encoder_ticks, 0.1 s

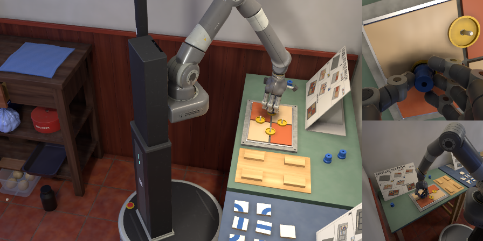R joints -21 39 -31 116 24 41 98, 540 -43 61, 0 1 -100, -79 -61 0, 24, tips 0 -23 176, 30 16 176, 0 25 179, -30 15 176. Torso joints 824. Base. Camera -595 -1475 1390, 31 71 -63, 92 -40 1
1810,2489,1692,3363,2326,2513,3160,24,0,-23,176,30,16,176,0,25,179,-30,15,176,824,0,0,2048

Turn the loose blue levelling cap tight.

1754,2512,1622,3363,2381,2543,3388,9,0,-12,172,30,17,176,0,13,176,-30,15,176,823,0,0,2048
